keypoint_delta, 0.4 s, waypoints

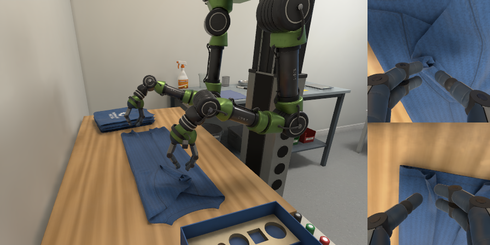R -275 410 1080, -15 98 -9, 80 17 57, 16, tips 0 -17 145, 12 16 146, -12 16 146. L -4 404 647, -2 100 -2, -100 -2 1, 16, tips 0 17 146, 12 -17 147, -12 -16 147. Base. Camera 1284, 0 35 94, 100 0 0

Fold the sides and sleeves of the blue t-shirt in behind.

R488508494503501498496500493t500500500i500501501m500500500 L467509500515502505515497507t500500500i500499499m500500500 B500500500
